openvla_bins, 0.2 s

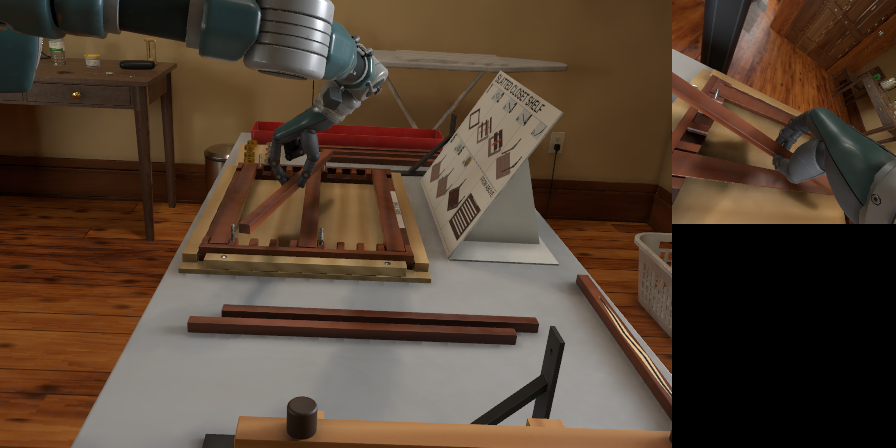R -74 -79 1138, -5 92 38, -97 -14 22, 12, tips 15 34 124, 23 61 125, 7 61 125, -10 43 56, -22 42 51. Base. Camera 464, 5 -93 -38

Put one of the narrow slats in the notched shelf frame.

102 121 162 129 103 118 0 128 128 128 128 128 128 128 128 128 128 128 128 128 128 128 128 128 128
